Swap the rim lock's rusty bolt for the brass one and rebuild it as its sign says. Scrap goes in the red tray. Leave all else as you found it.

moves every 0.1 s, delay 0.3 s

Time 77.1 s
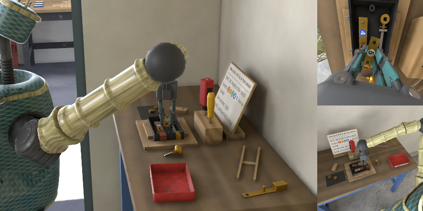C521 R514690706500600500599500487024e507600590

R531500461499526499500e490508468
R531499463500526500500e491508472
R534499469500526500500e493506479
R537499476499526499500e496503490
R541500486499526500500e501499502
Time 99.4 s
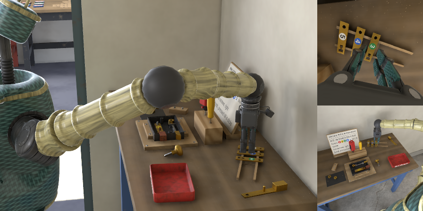C521 R582696657500600500480500402031e505610569

R460500523500474501500e499499500
R460501523500475501500e500498502
R460500523500475500500e501498504
R461500525500475500500e502498507
R462500526500475501500e503498510
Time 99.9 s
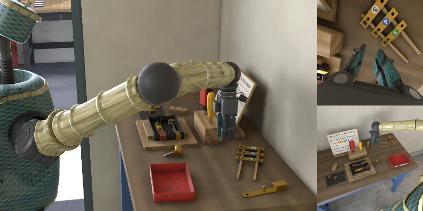C521 R563690668501600500524500403031e502607567

R464500527500475501500e504497513
R465500528500475501500e505496517
R466500530500475500500e506495520
R467500531500475500500e507496522
R466501532500475501500e507496524
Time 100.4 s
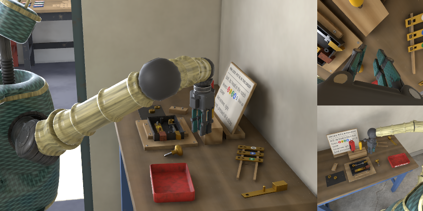C521 R542690682501600500566499425031e503605572

R467500532500475501500e506496525
R467500531500475500500e506496526
R467500531500475500500e506496527
R468501531500475501500e506497528
R470500529501477501500e505498527
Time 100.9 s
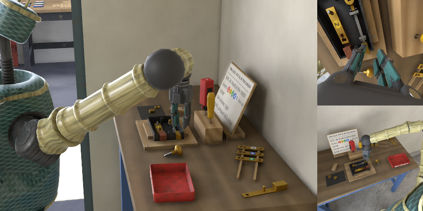C521 R524690700501600499593499464031e507602585

R473501525501480501500e505499524
R481503517501486500500e504501518
R491507509500493500500
R497505503
hold
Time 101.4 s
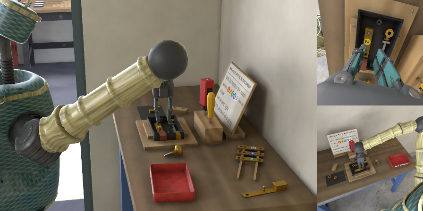C521 R507690716501600500600499509031e509600600

hold
hold
hold
R499509500
R499517500501501501500
R499519501
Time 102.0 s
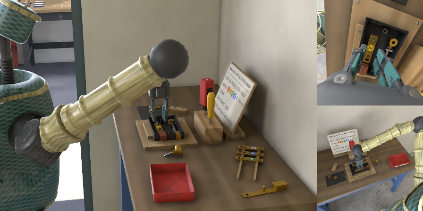C521 R504692718501600500599499515031e510600603

R499517500
R499513500e505506503
R500508500
R500504500
hold
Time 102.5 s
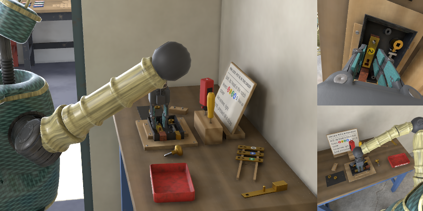C521 R504700718500600501599500514031e512602605

hold
R500499500500500500492
hold
hold
hold
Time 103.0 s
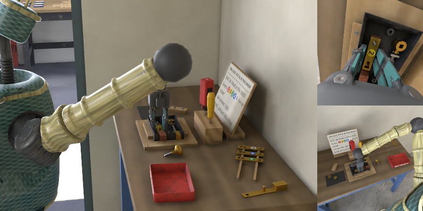C521 R504702718500600501599500514031e513603605

hold
hold
R500489501
R500478500
R502472497500502499500e493492491
R506473492500506500500e493494486
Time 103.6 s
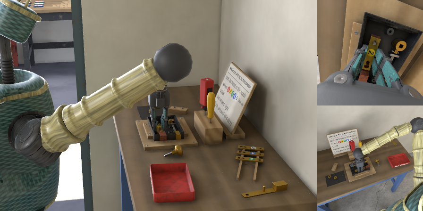C521 R504702718499600500599500514024e513603605

R517483480500514500500e493498476
R527492468500522500500e492501466
R532497462500525500500e492504462
R533499461500526500500e492505462
R533500461499527500500e492506464
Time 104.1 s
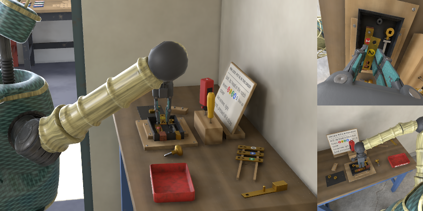C521 R509690712500600501600500499024e509600598

R533499461499528500500e492507466
R534499462499528500500e492508468
R535500463500527500500e491507471
R536500465500527499500e491507474
R537499466499527499500e493507478
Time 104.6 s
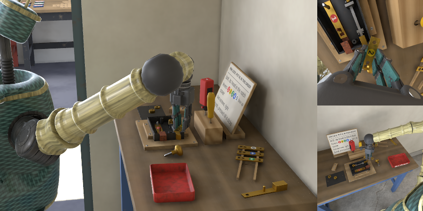C521 R528690690499600501586501450024e505604577

R539499467499527500500e495506483
R541499469499527500500e495505486
R541499470499527499500e496504490
R541499470499527499500e497503492
R542499470500527500500e499503494
